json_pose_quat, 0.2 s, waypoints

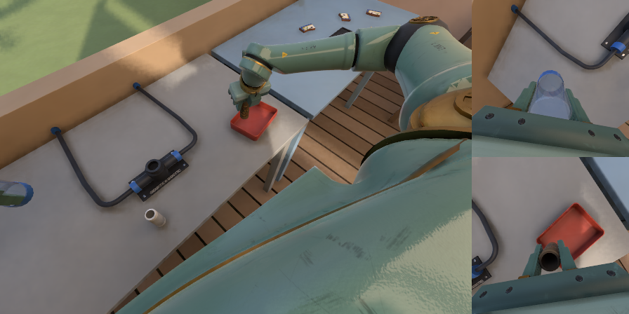R 491 -347 878, 31 -7 -95, -21 -98 0, 29. L 525 276 966, 33 3 -94, -80 -53 -30, 54. Base. Camera 114 -39 1374, 40 -29 -87, -59 -81 0
{"right": {"position": [0.491, -0.347, 0.878], "rotation": [0.019, 0.981, -0.105, 0.160], "gripper": 0.029}, "left": {"position": [0.525, 0.276, 0.966], "rotation": [0.094, -0.863, 0.477, -0.140], "gripper": 0.054}, "base": [0.000, 0.000, 0.000]}

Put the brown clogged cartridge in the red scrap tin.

{"right": {"position": [0.490, -0.387, 0.871], "rotation": [0.027, 0.974, -0.150, 0.167], "gripper": 0.000}, "left": {"position": [0.525, 0.276, 0.965], "rotation": [0.091, -0.866, 0.473, -0.137], "gripper": 0.045}}
